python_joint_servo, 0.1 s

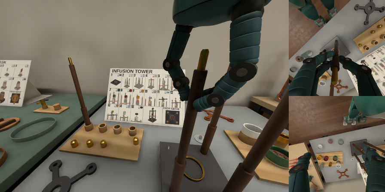R joints 20 124 20 127 -45 91 136, 250 -303 1164, 0 -1 -100, 0 100 -1, 126, tips 0 -75 146, 12 74 147, -12 74 147. L joints 120 39 -91 111 -69 72 148, 343 -10 1022, 0 0 -100, 55 84 0, 5, tips 0 11 144, 12 -14 147, -12 -7 144. Torso joints 483. Base. Head 15 23. Camera 197 25 1075, 89 24 -39, 27 -96 0
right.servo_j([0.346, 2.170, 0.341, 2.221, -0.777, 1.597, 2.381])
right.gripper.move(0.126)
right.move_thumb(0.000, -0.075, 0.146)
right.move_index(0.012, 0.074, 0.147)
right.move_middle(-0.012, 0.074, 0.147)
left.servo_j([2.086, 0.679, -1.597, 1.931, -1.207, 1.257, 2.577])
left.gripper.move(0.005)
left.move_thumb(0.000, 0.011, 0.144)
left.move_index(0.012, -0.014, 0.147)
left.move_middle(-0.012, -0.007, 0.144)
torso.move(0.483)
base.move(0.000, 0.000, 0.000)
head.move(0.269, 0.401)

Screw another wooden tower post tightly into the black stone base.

right.servo_j([0.350, 2.168, 0.342, 2.221, -0.777, 1.599, 2.382])
left.servo_j([2.063, 0.680, -1.565, 1.926, -1.222, 1.284, 2.242])
left.gripper.move(0.000)
left.move_thumb(0.000, 0.000, 0.140)
left.move_index(0.012, 0.000, 0.142)
left.move_middle(-0.012, -0.003, 0.143)
head.move(0.268, 0.401)
